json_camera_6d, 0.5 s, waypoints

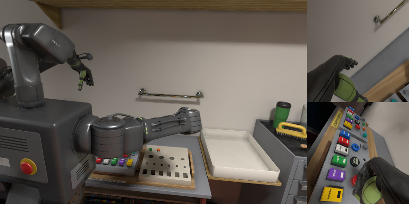R -148 292 1039, -3 95 32, -90 -17 41, 0, tips 18 40 102, 20 54 104, 6 44 68, -10 40 60, -21 40 54. L -373 -89 1051, -3 95 31, -22 30 -93, 96, tips 15 12 123, 21 -106 124, 4 -106 125, -13 -107 122, -28 -104 102. Base. Camera 681, 3 -95 -31
{"right": {"position": [-0.148, 0.292, 1.039], "rotation": [-0.442, 0.272, -0.855, -0.897, -0.168, 0.410], "gripper": 0.000, "thumb": [0.018, 0.040, 0.102], "index": [0.020, 0.054, 0.104], "middle": [0.006, 0.044, 0.068], "ring": [-0.010, 0.040, 0.060], "little": [-0.021, 0.040, 0.054]}, "left": {"position": [-0.373, -0.089, 1.051], "rotation": [0.975, 0.095, -0.200, -0.219, 0.296, -0.930], "gripper": 0.096, "thumb": [0.015, 0.012, 0.123], "index": [0.021, -0.106, 0.124], "middle": [0.004, -0.106, 0.125], "ring": [-0.013, -0.107, 0.122], "little": [-0.028, -0.104, 0.102]}, "base": [0.000, 0.000, 0.000]}

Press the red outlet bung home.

{"right": {"position": [-0.145, 0.311, 1.043], "rotation": [-0.441, 0.268, -0.857, -0.897, -0.159, 0.412], "gripper": 0.000, "thumb": [0.018, 0.037, 0.106], "index": [0.018, 0.058, 0.107], "middle": [0.006, 0.044, 0.070], "ring": [-0.010, 0.042, 0.061], "little": [-0.021, 0.040, 0.055]}, "left": {"position": [-0.373, -0.089, 1.051], "rotation": [0.975, 0.095, -0.200, -0.219, 0.296, -0.930], "gripper": 0.096, "thumb": [0.015, 0.012, 0.123], "index": [0.021, -0.106, 0.124], "middle": [0.004, -0.106, 0.125], "ring": [-0.013, -0.107, 0.122], "little": [-0.028, -0.104, 0.102]}, "base": [0.000, 0.000, 0.000]}
